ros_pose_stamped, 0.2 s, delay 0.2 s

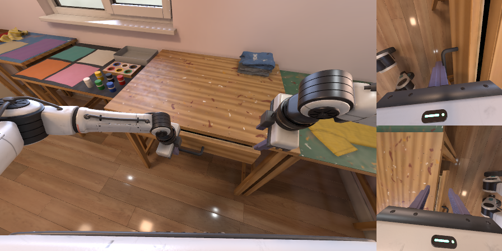R 411 -237 924, 33 -9 -94, -90 26 -34, 61. L 454 63 733, 17 -10 -98, 95 -26 19, 0. Base. Camera 145 2 1304, 64 1 -77, 1 -100 0
right_pose: {position: {x: 0.4106, y: -0.2368, z: 0.9237}, orientation: {x: -0.594, y: 0.785, z: -0.139, w: 0.106}}
right_gripper: {position: 0.0612}
left_pose: {position: {x: 0.4535, y: 0.0631, z: 0.7327}, orientation: {x: 0.794, y: 0.600, z: 0.037, w: 0.091}}
left_gripper: {position: 0.0000}
base: {forward: 0.0000, left: 0.0000, turn_left: 0.000}

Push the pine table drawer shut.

right_pose: {position: {x: 0.4117, y: -0.2370, z: 0.9229}, orientation: {x: -0.594, y: 0.785, z: -0.138, w: 0.106}}
left_pose: {position: {x: 0.4888, y: 0.0532, z: 0.7342}, orientation: {x: 0.792, y: 0.599, z: 0.063, w: 0.100}}
base: {forward: -0.0002, left: 0.0001, turn_left: 0.000}
